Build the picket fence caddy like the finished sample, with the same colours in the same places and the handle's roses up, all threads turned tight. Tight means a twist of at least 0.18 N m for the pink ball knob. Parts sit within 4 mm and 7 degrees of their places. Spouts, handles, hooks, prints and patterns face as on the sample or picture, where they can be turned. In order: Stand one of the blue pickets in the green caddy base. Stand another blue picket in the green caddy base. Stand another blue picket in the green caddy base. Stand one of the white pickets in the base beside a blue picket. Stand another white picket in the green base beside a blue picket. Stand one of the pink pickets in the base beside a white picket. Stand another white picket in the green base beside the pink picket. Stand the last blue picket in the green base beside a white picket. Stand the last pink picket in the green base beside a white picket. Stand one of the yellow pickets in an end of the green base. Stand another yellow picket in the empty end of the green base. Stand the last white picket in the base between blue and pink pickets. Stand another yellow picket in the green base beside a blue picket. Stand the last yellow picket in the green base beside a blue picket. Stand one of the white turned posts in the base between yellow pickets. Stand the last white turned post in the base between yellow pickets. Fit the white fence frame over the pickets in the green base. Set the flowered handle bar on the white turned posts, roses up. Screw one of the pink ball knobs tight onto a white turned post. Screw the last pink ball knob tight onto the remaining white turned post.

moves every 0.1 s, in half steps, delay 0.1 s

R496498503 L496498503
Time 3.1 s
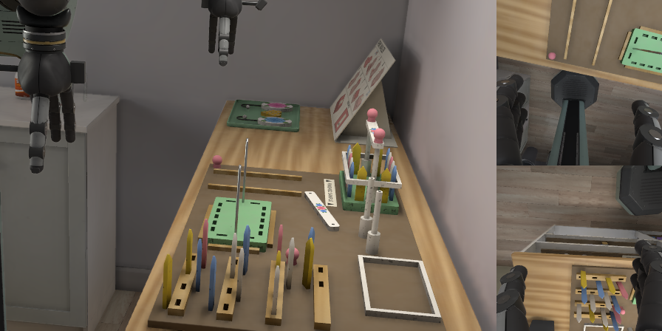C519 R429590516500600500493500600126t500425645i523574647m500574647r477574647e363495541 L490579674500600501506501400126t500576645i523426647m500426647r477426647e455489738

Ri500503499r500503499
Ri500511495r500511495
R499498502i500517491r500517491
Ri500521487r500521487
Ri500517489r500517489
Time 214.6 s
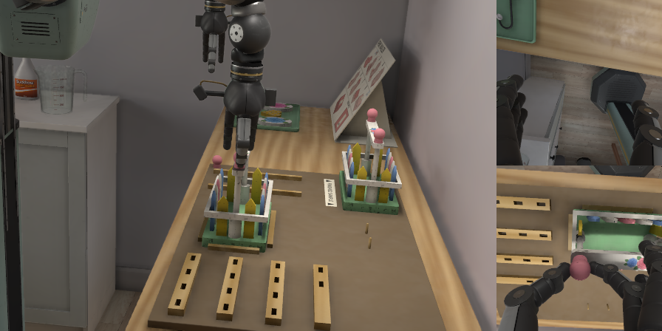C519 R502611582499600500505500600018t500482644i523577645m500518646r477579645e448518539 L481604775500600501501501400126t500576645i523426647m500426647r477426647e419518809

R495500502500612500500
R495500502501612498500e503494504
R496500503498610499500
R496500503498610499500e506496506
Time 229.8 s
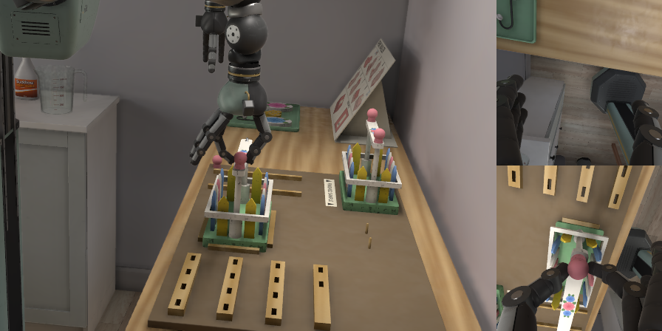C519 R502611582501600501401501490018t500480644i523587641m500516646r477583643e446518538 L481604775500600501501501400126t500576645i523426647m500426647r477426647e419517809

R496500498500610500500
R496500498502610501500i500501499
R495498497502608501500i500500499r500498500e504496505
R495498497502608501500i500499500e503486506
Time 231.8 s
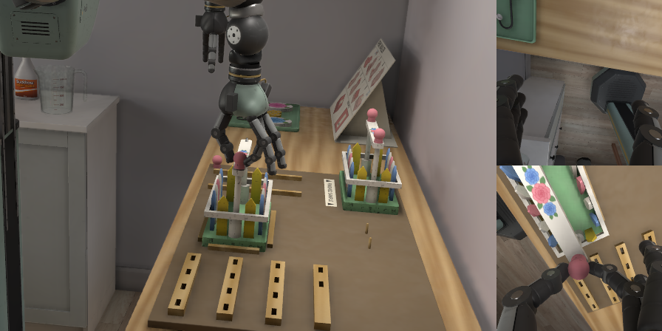C519 R502612582500600501590500456018t500481644i523578645m500516646r477577645e447519538 L481604775500600501501501400126t500576645i523426647m500426647r477426647e419517809

hold
Rt500515494m500477490
R497498501500496500500t500504499m500494498
R497498501500494500500t500499500m500501500
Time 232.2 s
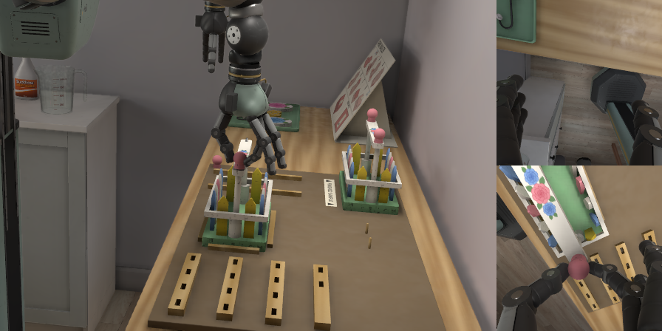C519 R502612582500600501590500457018t500481644i523578645m500517646r477577645e447519538 L481604775500600501501501400126t500576645i523426647m500426647r477426647e419517809

R498498499500492500500
R498498499500478500500t500499500
R497498501500458500500t500499500m500500499e503492504
R497498501500428500500t500496500i500503499m500504500r500503499
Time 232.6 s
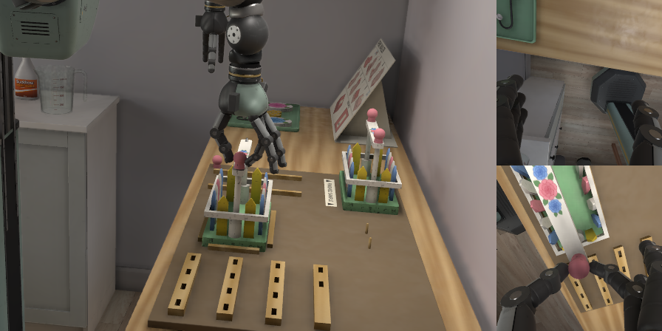C519 R502611582500600501595500469023t500479644i523578645m500519646r477577645e447519538 L481604775500600501501501400126t500576645i523426647m500426647r477426647e419517809

R497498501498404499500t500493500i500512494m500507500r500512494
R497498501499394497500t500495500i500514492m500507500r500517491e503488506
R497498501500392500500i500513492m500504500r500518489
R498498499500390500500i500511492m500501500r500514491
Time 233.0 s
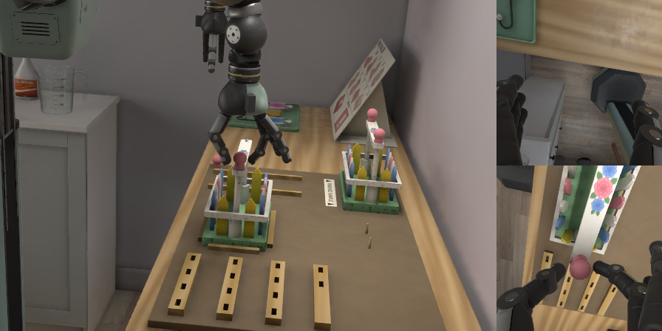C519 R502611582501600501593499537034t500474645i523589640m500526646r477590638e447517539 L481604775500600501501501400126t500576645i523426647m500426647r477426647e419518809

R498500499498388499500i500511492r500509493e503492504
R498500499498392499500i500508493
R497498501500390500500i500505495e503488506
R498498499500390500500i500503497r500502498
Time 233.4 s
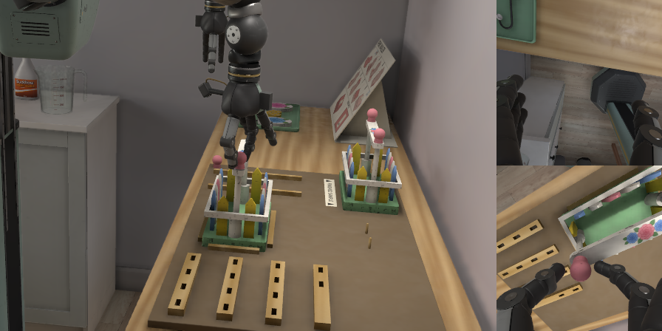C519 R502611582501600501536499593035t500473645i523600631m500526646r477601630e447515539 L481604775500600501501501400126t500576645i523426647m500426647r477426647e419518809

R496498498498390499500r500501499
R496498498498390499500e503486506
R498498499500390500500
R497498501500390500500
